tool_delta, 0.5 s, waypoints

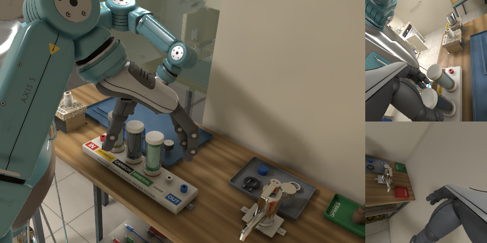R -20 305 404, 0 100 0, 100 0 2, 96, tips 15 -12 123, 21 106 124, 4 106 125. L -65 560 932, 0 100 0, 100 0 10, 64, tips 15 -7 125, 24 -86 125, 6 -86 125. Base. Camera 771, 5 53 84, 99 -10 0

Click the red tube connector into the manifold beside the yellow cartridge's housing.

R500500500 L575532562500500406501t500500500i500500500m500500500 B500500500
